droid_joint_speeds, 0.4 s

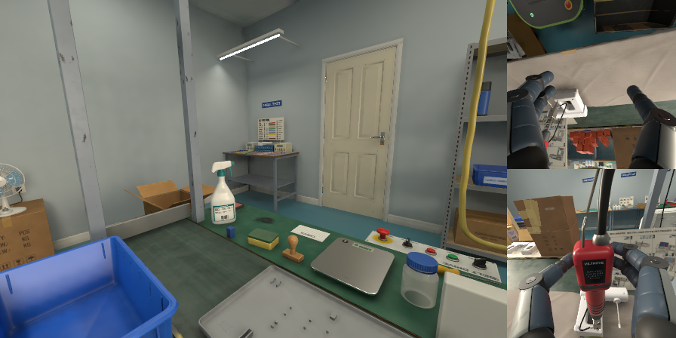R joints -57 -16 124 -25 -24 117, 443 100 1085, 99 11 -10, 11 -99 0, 46, tips 0 -29 144, 12 34 147, -12 33 146. L joints 4 -44 144 -34 -75 -103, 267 280 924, 25 -7 -97, 28 96 0, 107, tips 0 63 145, 12 -62 147, -12 -61 147. Torso joints 669. Base. Camera 1039 -882 1139, -71 -69 -18, -69 72 -3

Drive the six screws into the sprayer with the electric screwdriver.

[0.00, -0.01, -0.06, -0.07, 0.07, 0.07, 0.75, 0.000, 0.000, 0.000, 0.000, 0.000, 0.000, 0.000, 0.000, 0.000, 0.00, 0.00, 0.00, 0.00, 0.00, 0.00, 0.15, 0.000, 0.000, 0.000, 0.000, 0.000, 0.000, 0.000, 0.000, 0.000, 0.000, 0.000, 0.000, 0.000]
